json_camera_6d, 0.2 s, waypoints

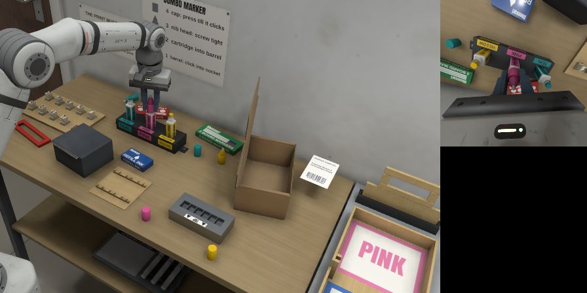R -206 -120 1249, -9 77 64, -99 -14 3, 22. Base. Camera 819, 9 -78 -63
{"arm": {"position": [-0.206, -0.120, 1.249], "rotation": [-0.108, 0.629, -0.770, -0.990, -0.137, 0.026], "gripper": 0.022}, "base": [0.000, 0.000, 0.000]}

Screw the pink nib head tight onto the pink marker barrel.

{"arm": {"position": [-0.205, -0.120, 1.249], "rotation": [-0.581, 0.482, -0.655, -0.809, -0.424, 0.407], "gripper": 0.016}, "base": [0.000, 0.000, 0.000]}
